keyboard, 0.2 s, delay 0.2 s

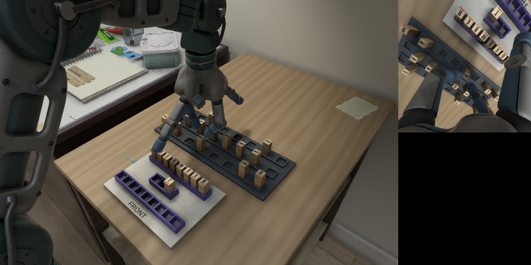R -3 416 508, 0 100 0, -67 0 74, 21, tips 0 -20 157, 124 0 139, 0 20 157, -124 0 138. Base. Camera 499, -2 65 76, 100 3 0

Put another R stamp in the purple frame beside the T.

> x1
